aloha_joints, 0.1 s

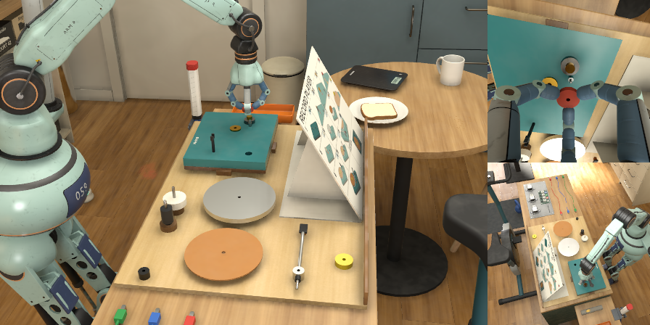R joints -29 38 86 -4 52 52, 490 273 107, 0 -1 -100, 93 -36 0, 27, tips 0 -22 132, 18 10 132, -18 10 132. Torso joints 301. Base. Camera 760 -1206 869, -16 83 -53, 99 16 -5
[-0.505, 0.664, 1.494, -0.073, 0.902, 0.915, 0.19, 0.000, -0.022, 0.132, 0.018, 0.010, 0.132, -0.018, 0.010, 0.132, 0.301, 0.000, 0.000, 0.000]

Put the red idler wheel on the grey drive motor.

[-0.508, 0.697, 1.489, -0.074, 0.865, 0.910, 0.09, 0.000, -0.020, 0.131, 0.014, 0.008, 0.130, -0.014, 0.008, 0.130, 0.301, 0.000, 0.000, 0.000]
